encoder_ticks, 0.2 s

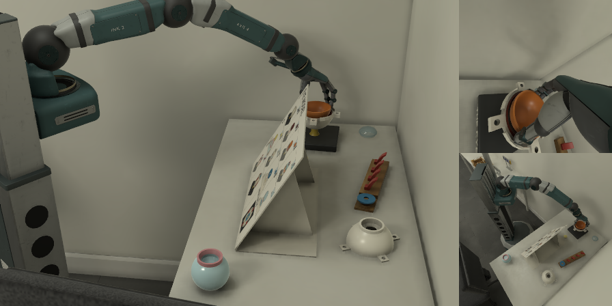R joints 22 73 47 22 -9, 781 -282 120, -2 -9 -100, 97 -25 0, 87, tips 16 -5 124, 21 97 126, 4 98 125. Torso joints 679. Base. Camera -597 -1381 887, 60 65 -47, 73 -68 -2
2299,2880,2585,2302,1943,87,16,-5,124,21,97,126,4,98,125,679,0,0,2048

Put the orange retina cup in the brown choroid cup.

2300,2880,2585,2302,1943,89,16,-7,124,21,99,126,4,100,125,679,0,0,2048
